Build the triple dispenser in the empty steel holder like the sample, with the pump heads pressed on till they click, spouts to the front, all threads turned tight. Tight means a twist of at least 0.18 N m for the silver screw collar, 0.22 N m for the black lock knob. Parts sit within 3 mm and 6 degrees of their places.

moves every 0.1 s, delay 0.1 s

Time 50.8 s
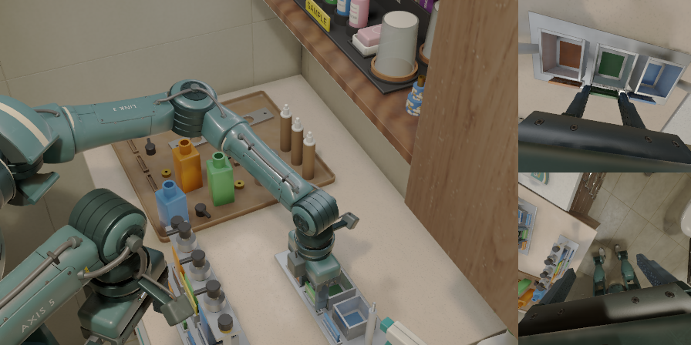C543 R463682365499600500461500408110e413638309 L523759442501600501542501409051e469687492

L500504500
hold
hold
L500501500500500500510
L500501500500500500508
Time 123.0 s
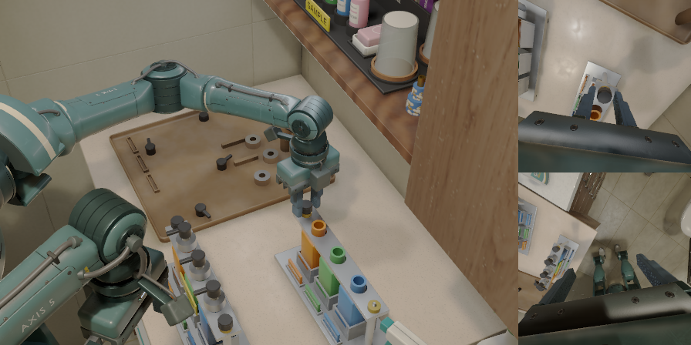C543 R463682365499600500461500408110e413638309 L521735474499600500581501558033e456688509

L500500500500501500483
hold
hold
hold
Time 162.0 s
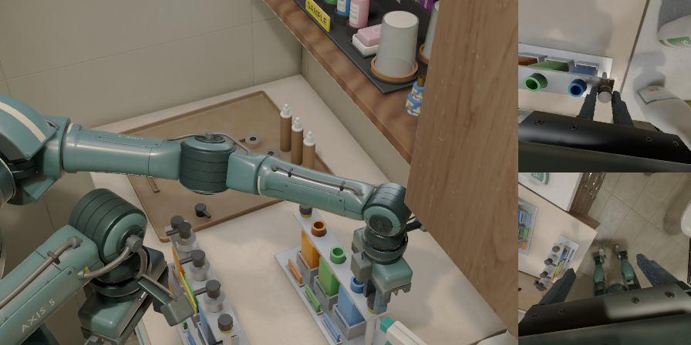C543 R463682364499600500461500408110e413638309 L547734419500600499535500406025e479684451

L500500500500509500500
L499500500500524500500
L500500501500537500500
L500500501500546500500
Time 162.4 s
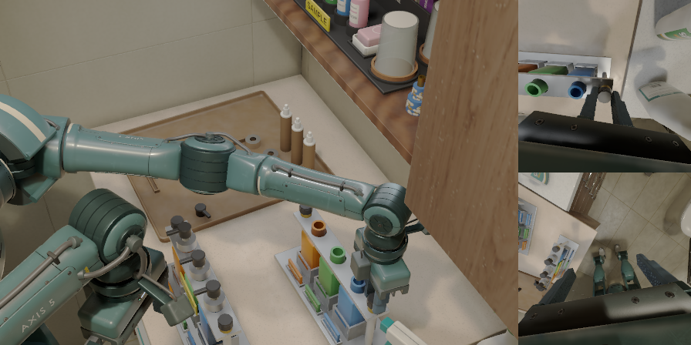C543 R463682364499600500461500408110e413638309 L547734419500600499521499402024e479684451

L500500501500551500500
L500500501500553500500
L500500501500552500500
L500500501500552500500
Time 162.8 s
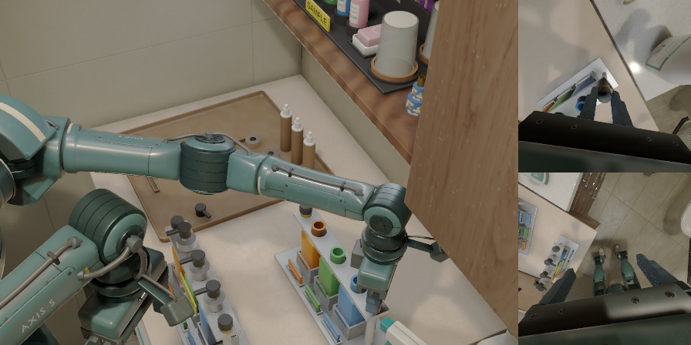C543 R463682364499600500461500408110e413638309 L547734419499600499453499412024e479684451

L500500501500552500500
L500500501500552500500e500495503
L500500501500553500500
L500500501500553500500
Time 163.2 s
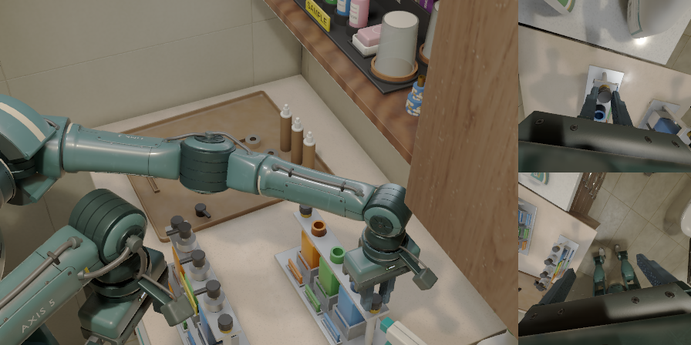C543 R463682364499600500461500408110e413638309 L546734418499600500406499467024e479683451

L500500501500552500500
L500500501500552500500
L500500501500553500500
L501500501500553500500
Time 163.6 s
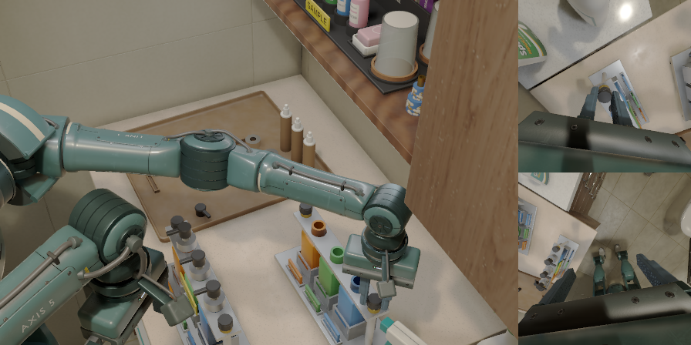C543 R463682364499600500461500408110e413638309 L546734418499600500408499540024e479682451

L501500501500552500500
L501500501500553500500
L501500501500552500500
L501500501500553499500
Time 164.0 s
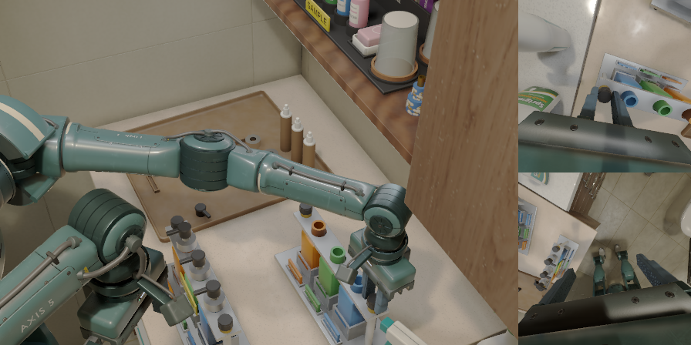C543 R463682364499600500461500408110e413638309 L546734419499600500460500592024e479682451

L501500501500545499500
L501500500500531500500
L501500500500517500500
L501500500499507500500
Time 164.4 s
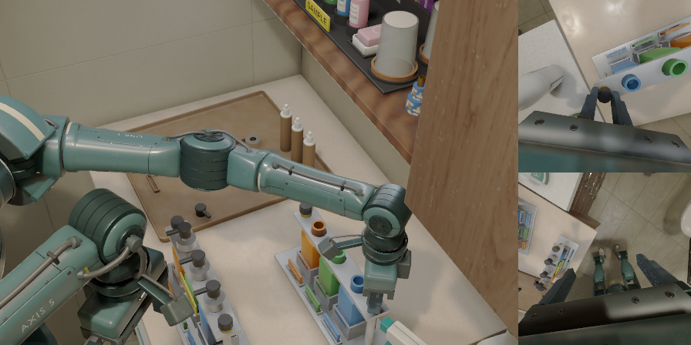C543 R463682364499600500461500408110e413638309 L546734419499600500521500598024e479682451

hold
hold
L501500500500500499510
L501500500500500499509
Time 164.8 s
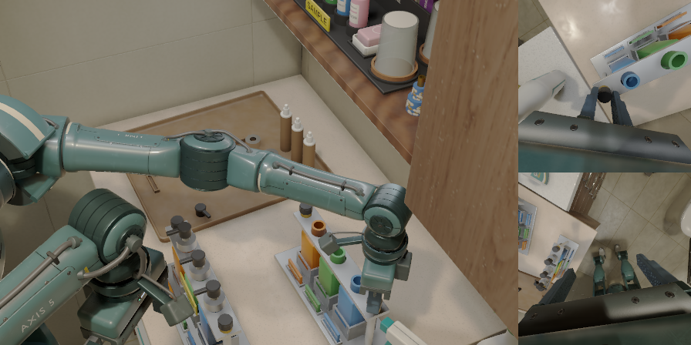C543 R463682364499600500461500408110e413638309 L546734419499600500527501596024e479682451

hold
hold
L500500500500497500500e500495502
L500500500500484500500e500495502
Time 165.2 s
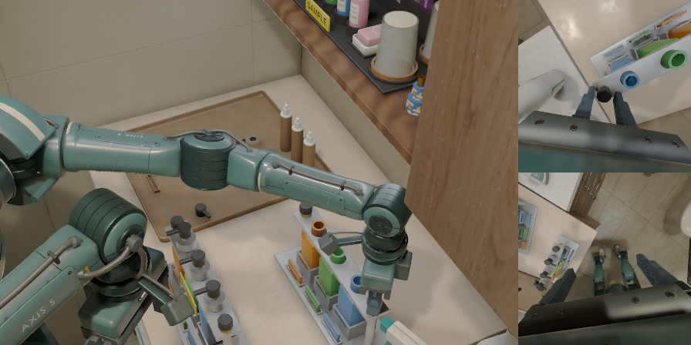C543 R463682365499600500461500408110e413638309 L547734419500600500527500596033e479682452

L500500500500469500500
L500500500499458501500
L500500500500451501500
L500500500500448500500
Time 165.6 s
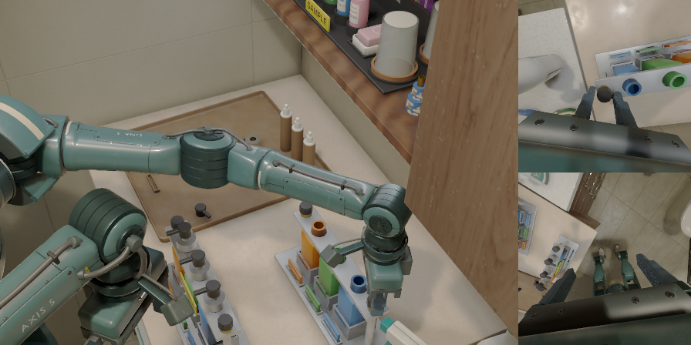C543 R463682365499600500461500408110e413638309 L547734419499600499490501599033e479681452

L499501499500448500500
L500500500500448500500
L500500500500448500500
L500500500500447500500
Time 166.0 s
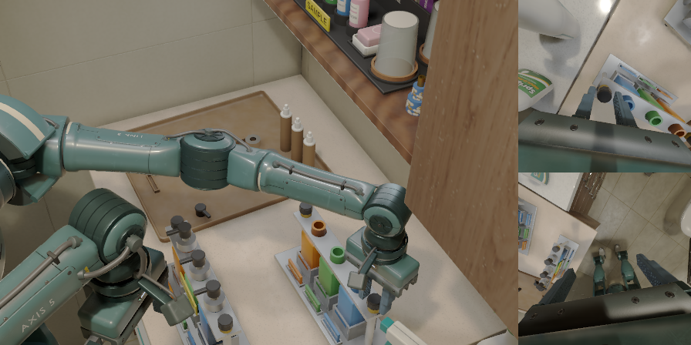C543 R463682365499600500461500408110e413638309 L547734419499600499426500567033e479682452

L500501501500448500500
L500500500500448500500
L499500500500448501500
L499500500500447501500e501497499
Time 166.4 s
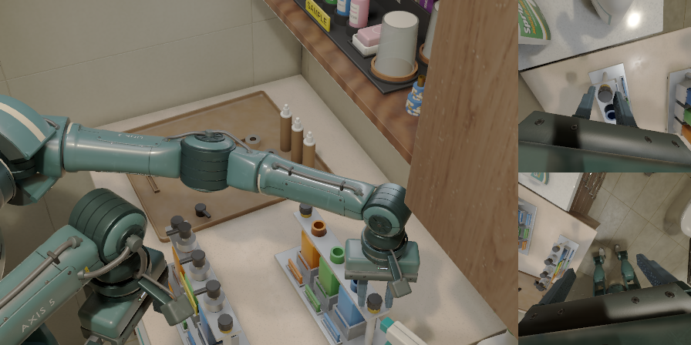C543 R463682365499600500461500408110e413638309 L547734419500600499400500498033e479684452

L500501500500448500500
L500500500500448500500
L500500500500448500500
L500500500500447501500
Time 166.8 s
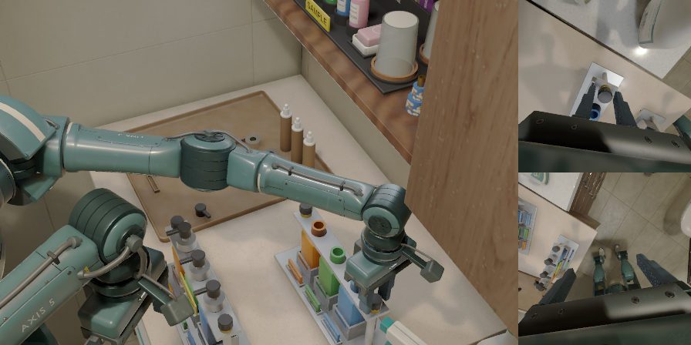C543 R463682365499600500461500408110e413638309 L546734419500600499428499431033e479683452

L500500500500447501500
L499500500500447500500
L500501500501450500500
L500500500500462500500
